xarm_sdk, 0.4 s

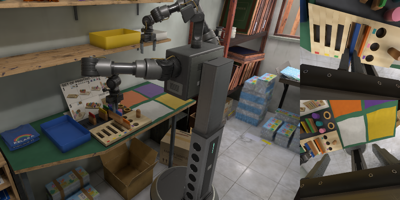R 457 6 490, 0 0 -100, 0 -100 0, 110. L 376 379 157, 0 0 -100, 3 -100 0, 7. Base. Camera -699 1100 895, 64 -62 -46, -69 -72 2
right.set_servo_cartesian([456.8, 6.0, 490.1, 180.0, 0.0, 0.0])
right.set_gripper_position(850)
left.set_servo_cartesian([375.5, 378.7, 157.4, -179.8, -0.3, 1.4])
left.set_gripper_position(57)
base.move(0.0, 0.0, 0.0)

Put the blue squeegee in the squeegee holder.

right.set_servo_cartesian([456.8, 6.6, 489.8, 180.0, 0.0, 0.0])
left.set_servo_cartesian([364.3, 377.8, 121.1, -179.9, -0.1, 1.4])
left.set_gripper_position(3)
